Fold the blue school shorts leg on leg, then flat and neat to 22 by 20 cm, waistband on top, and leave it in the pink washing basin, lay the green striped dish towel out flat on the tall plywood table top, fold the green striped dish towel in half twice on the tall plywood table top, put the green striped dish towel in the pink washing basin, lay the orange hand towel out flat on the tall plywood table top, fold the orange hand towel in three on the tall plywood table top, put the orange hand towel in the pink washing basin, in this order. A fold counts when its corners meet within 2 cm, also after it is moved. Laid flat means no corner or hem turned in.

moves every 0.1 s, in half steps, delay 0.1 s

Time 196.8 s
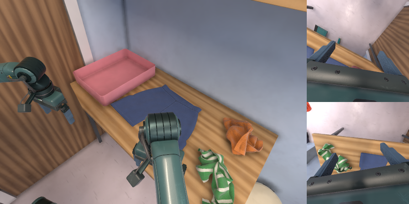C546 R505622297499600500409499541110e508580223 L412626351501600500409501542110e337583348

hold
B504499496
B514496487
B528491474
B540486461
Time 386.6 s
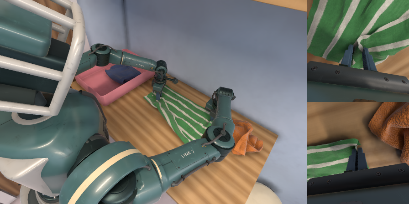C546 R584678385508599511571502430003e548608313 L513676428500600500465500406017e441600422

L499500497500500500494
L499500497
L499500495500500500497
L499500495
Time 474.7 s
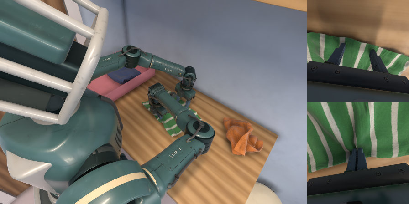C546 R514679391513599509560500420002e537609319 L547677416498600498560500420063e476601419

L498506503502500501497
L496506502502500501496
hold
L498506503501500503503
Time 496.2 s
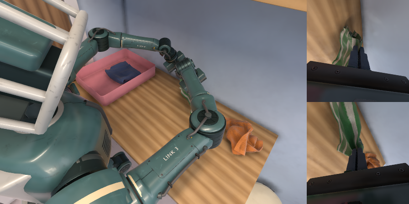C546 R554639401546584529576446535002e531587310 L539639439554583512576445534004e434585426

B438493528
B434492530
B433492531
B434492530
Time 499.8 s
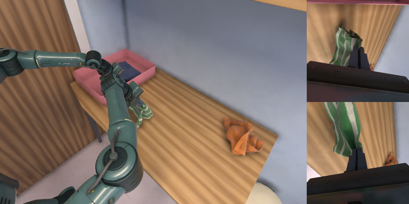C546 R489639380540584538568445549002e484587286 L468639414551583523568445548004e367585382

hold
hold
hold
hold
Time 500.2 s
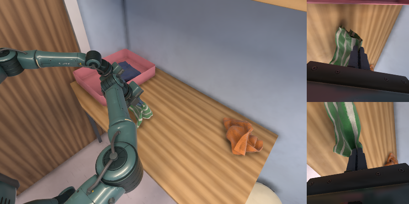C546 R489639380540584538568445549002e484587286 L468639414551583523568445548004e367585382

R497498493499500502500 L497498493499500502500
R493496484498500503500 L492496486498500503500
R490494478497500505500 L488496477497500505500
R487494471496500507500 L487496471494500506500
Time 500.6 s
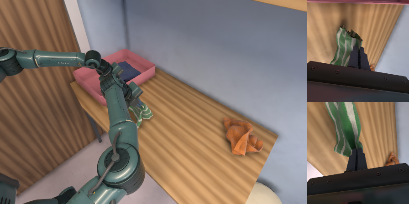C546 R488638377538585537569448550002e486586284 L467638411549584522570447549004e366584382

R485494463493500508500 L482496464493500508500
R480494455492500509500 L479492457494500510500
R478494447491502511500 L477494449493500512500
R477494442490502513500 L476496443490500513500
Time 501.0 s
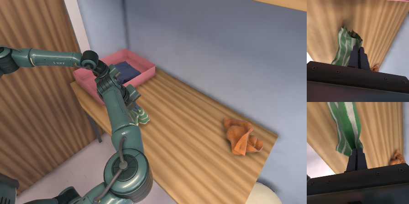C546 R484637368532589532573455552002e491584279 L462637402543588517573454551004e364582382

R476496439490500513500 L472496441490500513500
R474496438490500513500 L473496440492500514500
R474498438492502514500 L474498438491500515500
R476500439491502515500 L474500438489500514500
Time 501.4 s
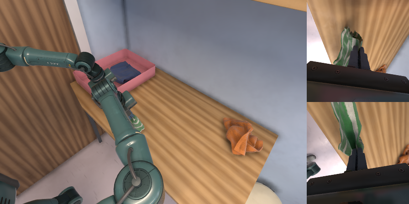C546 R478636355524593527577465553002e497583272 L457637390534593512577465553004e363580382

R477502437489500514500 L474500438490500513500e499484497
R475502436490500513500 L474502438490500513500
R474502431491500511500 L474502431492502514500
R475506429491500511500 L473504428493502512500
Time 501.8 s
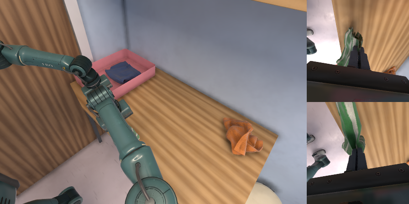C546 R473636342515597521580476555002e502584265 L451637376525597505580476555004e362577382

R476510427491500511500 L473508428491500511500
R477512430491500511500 L475510429491500511500
R478514436491500511500 L477512433493500512500
R481516442491500511500 L479514441493500512500
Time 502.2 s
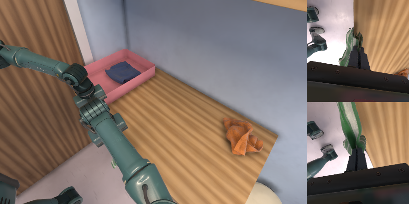C546 R468638327507599515581485556002e506586257 L446639361518598500582485556004e364576381

R487518452493500512500 L484520453491500511500
R490524462493500512500 L489526461492500509500
R492544470492500509500 L491544469495500509500e523508497
R496562476493500508500 L494560475495500509500
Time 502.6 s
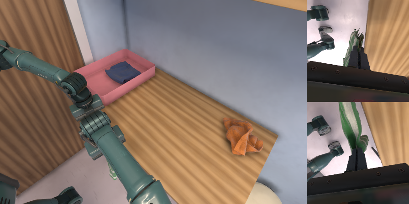C546 R465644318499599510582495557002e509590251 L443645352511599496582494556004e367578381

R499570483496500507500 L497568482494500506500
R501566491496500507500 L499568490494500506500
R506554501495500509500 L506556501495500509500
R515538514494500510500 L513538513493500512500
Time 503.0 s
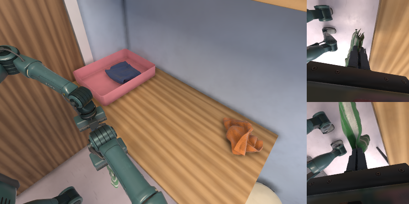C546 R465658316494600507582501557002e509597249 L443659350505600491583501556004e372584381

R525528524493500512500 L524526526493500512500
R532520536492500509500 L531522535494500510500
R534514537493500508500e492502521 L532516536495500509500
R532508533496500507500 L530510532496500507500
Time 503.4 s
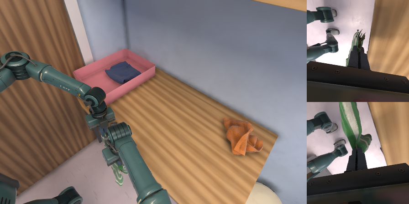C546 R472663322487599501582511556002e508600253 L449664356497599486582510556004e380588379

R526504527497500505500 L526504527497500505500
R520502521498500503500 L518502520
R512500512 L512500512
L504500505500500500500
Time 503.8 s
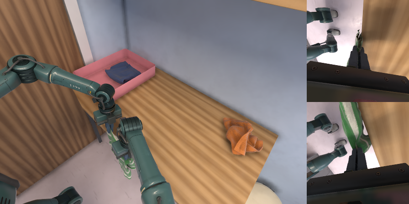C546 R476663327484599500582514556002e507601255 L453664361495599485582513556004e384590378

R500500500
hold
hold
hold
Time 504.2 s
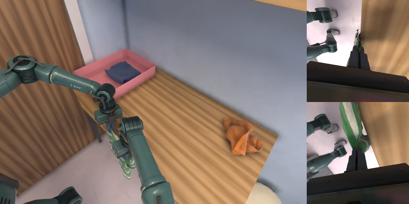C546 R476663327484599500582513556002e507601255 L453664361495599485582513556004e384590378

hold
L501500503
hold
hold
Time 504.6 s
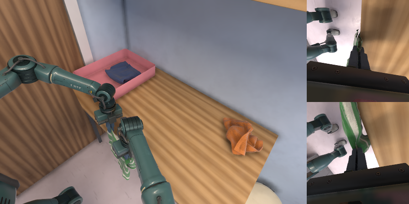C546 R476663327484599500582513556002e507601255 L453664361495599485582513556004e384590378

hold
hold
hold
hold
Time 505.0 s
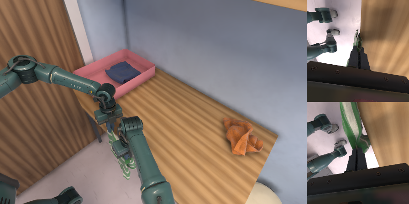C546 R476663327484599500582513556002e507601255 L453664361495599485582513556004e384590378

hold
hold
hold
hold
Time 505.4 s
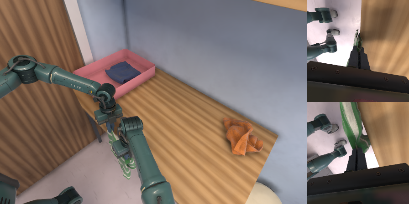C546 R476663327484599500582513556002e507601255 L453664361495599485582513556004e384590378

hold
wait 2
B502500500
B509500500
L500500500 B520500500
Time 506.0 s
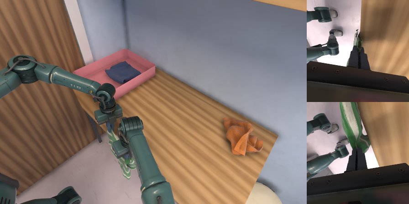C546 R476663327484599500582513556002e508601256 L453664361495599485582513556004e385590379

R502502501499500502500 B533500500
L502502501499500502500 B544500500
B553500501
B560500501
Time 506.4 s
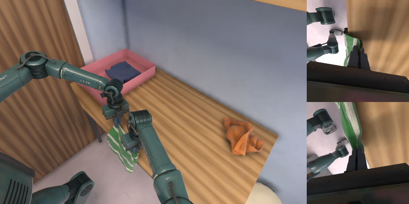C546 R487663338483599500582514556002e520601269 L464664372495599485582513556004e397590391

B564500501
B567500500
B566500500
B562500501
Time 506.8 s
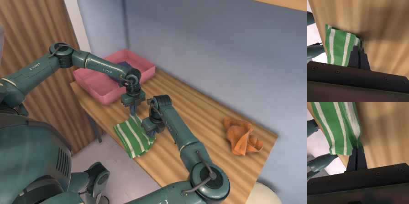C546 R506663357483599500581514556002e539601289 L483664391494599484582513556004e416590411

B556500501
B548500500
B537500500
B526500500
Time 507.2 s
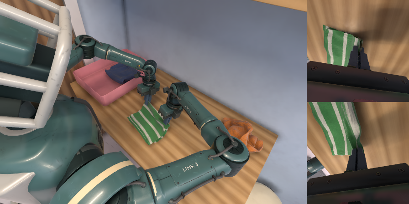C546 R522663374483599500581514556002e554601304 L499665408494599484582514556004e431590426

B513500500
hold
hold
hold
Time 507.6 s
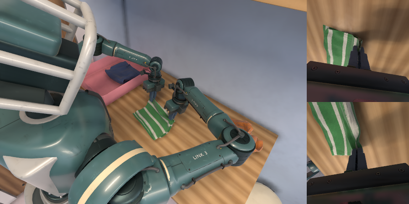C546 R525663377483599500581514556002e556601306 L502664411494599484582514556004e433590428

hold
hold
hold
R503504502498500503500 L503504502498500503500
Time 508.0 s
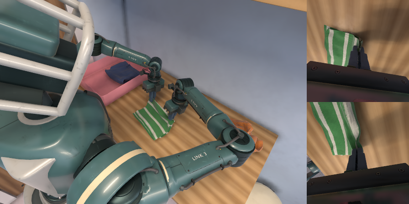C546 R525663377483599500581514556002e556601306 L502664411494599484582513556004e433590428

R508508507496500507500 L509508505496500507500
R513514510493500512500 L511512509495500513500
R516518512491500515500 L513516513492500516500
R518520513491500518500 L518518513491500518500
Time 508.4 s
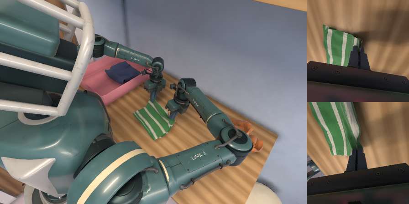C546 R527665379477597496580521556002e555603308 L504666413488597481580521556004e439593425

R518522513491500518500 L518518513491500518500
R516522512491500518500 L516518512491500518500
R515524514490500517500 L516520512492500516500
R515524514491500515500 L517520515492500516500
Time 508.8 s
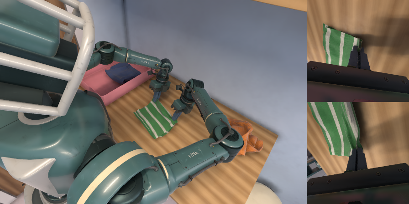C546 R531670381464593490577535554002e551608314 L508670415475593475577535554004e451599417

R517522515493500512500 L517518515493500515500
R514516511495500509500 L514516511495500509500
R510510506497500505500 L509510508497500505500
R505504503
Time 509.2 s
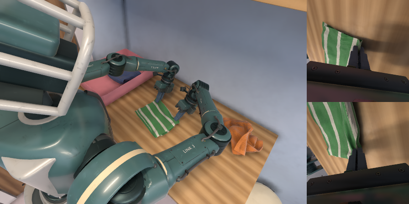C546 R534674384456589485573544552002e547610319 L511674417467590470574544551004e462606405

R502502501
hold
R500500500499500502500
hold
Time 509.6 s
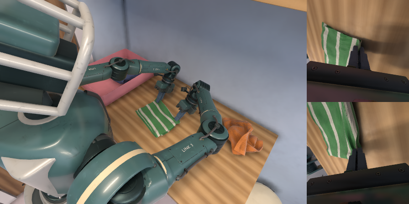C546 R534675384456589485573545552002e547610320 L511674418467589470573545551004e463607404

hold
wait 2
L500502500
L498502499
hold
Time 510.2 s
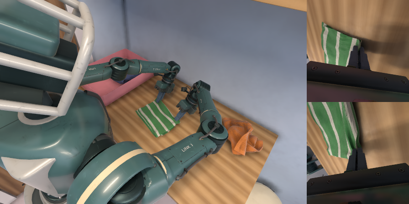C546 R534675384455588485573545552002e547610320 L511674418467589470573545551004e463607404

hold
hold
R502500501501500498510 L500500500500500500510
R502500501501500498511 L502500501
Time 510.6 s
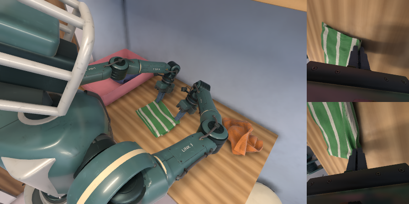C546 R535675384456589485573545552008e547610320 L511674418467589470573544552007e463606404

R503500502502500497500 L503500502501500498500
R507500504502500497509 L505500503502500497508
R509498505503500495500 L508498507503500495500
R508500507503500495506 L509498508503500495506
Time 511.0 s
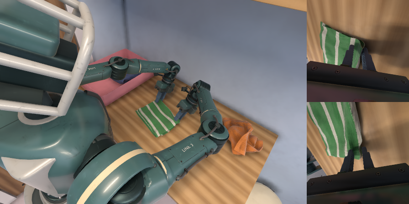C546 R536675385458590487574542552022e547610320 L512674418469591471574542552022e463606405

R512500507505500491500 L511500509505500491500
R513500510506500490506 L513502510506500490506
R514500511507500488500 L514502511507500488500
R514502511509500489504 L515502509507500488504
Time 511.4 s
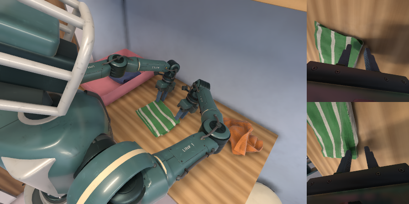C546 R538675387465593490577535554034e548609319 L515674420475594475577535554034e460604407

R514500511509500489500 L516500512509500489500
R513498510510500487504 L514498511510500487504
R511496509509500485500 L513496510510500487500
R510494506508500486503 L509494508508500486503
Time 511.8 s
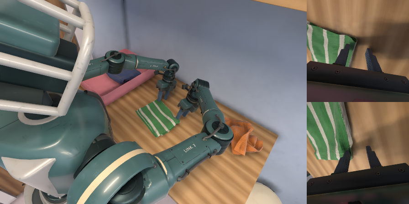C546 R541674389474596497579524556042e549607317 L518674423484597482579524556042e457602412

R506488506510500487500 L507490504508500486500
R502484501510500487500 L501484503508500486503
R498478496508500486500 L497476498508500486500
R494472494507500488505 L495472497508500486500
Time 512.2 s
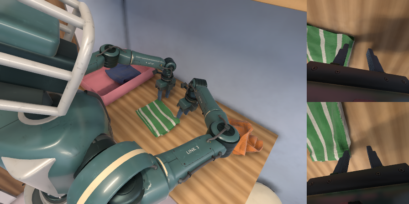C546 R542671389483599503581512557045e552604313 L518671423494599488581512557048e450596418

R491468495506500490500 L494470494507500488500
R492470493508500491500 L492470493505500491504
R489470491507500492500 L489468491504500493500
R486470489504500493500 L486470489504500493500
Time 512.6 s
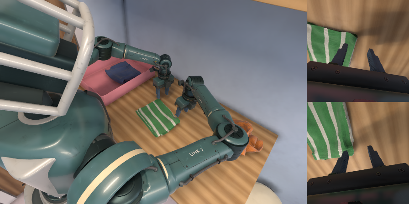C546 R540665388490599508582503558050e555600309 L517664422501600492582504557052e443590423

R485474491503500495500 L486474489503500495500
R489480491502500497503 L488480493502500497500
R494490494501500498500 L496490495501500498500
hold
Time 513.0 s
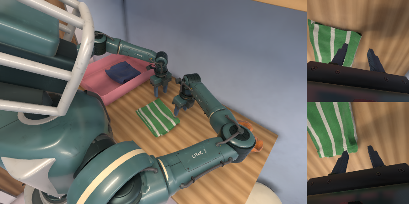C546 R537660386493599510582500558053e556598307 L514660420504600495582500557052e439587425

L500500500
hold
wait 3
L494502494495502497503
L487506487487504495505
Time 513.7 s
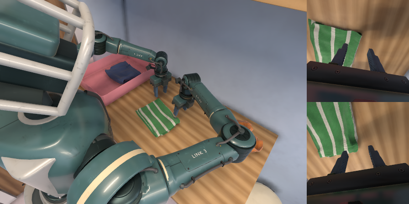C546 R537660386493599510582500558053e556598307 L514660420504600494582500557053e438587425

L478508478477508491500
L471512471470510487504
L467514466467510485500
L467514466467510485500
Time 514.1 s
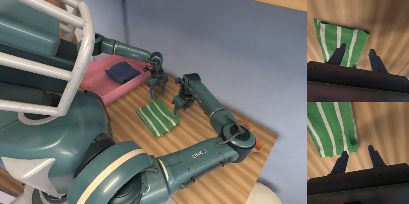C546 R537660386493599510582500558053e556598307 L509662415511597477585503552061e428592430

L468514467468510483500
L468516467467508480505
L467518469467506480500
L469520470469506481503
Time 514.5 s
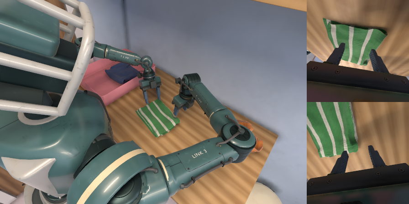C546 R537660386493599510582500558053e556598307 L502665408521586454589503546066e416601432

L468522467469508481500
L469520470469506481500
L476518478474504485500
L483512485483504490500
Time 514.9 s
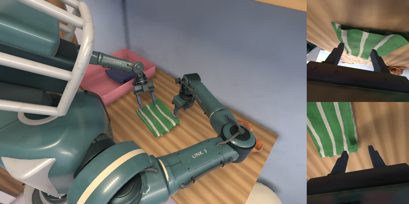C546 R537660386493599510582500558053e556598307 L496669402529571435591501541069e407610432

L493506491491502495500
L497502498
hold
hold
